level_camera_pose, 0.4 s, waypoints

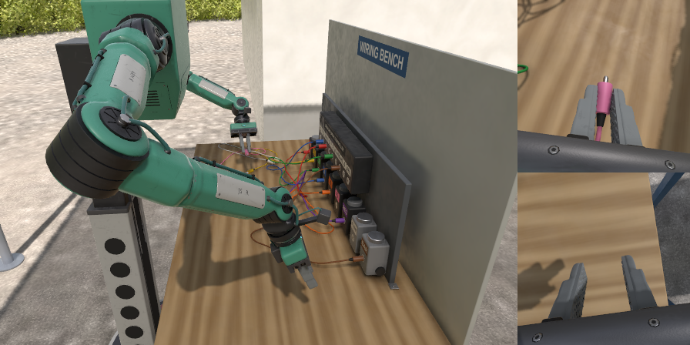R 103 581 661, 42 91 3, 8 0 -100, 36. L -64 609 1471, 13 71 -69, -98 -1 -18, 14. Base. Camera 755, -1 44 90, 100 2 0
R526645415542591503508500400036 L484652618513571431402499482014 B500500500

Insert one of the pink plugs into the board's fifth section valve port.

L497641598537572441415500447000
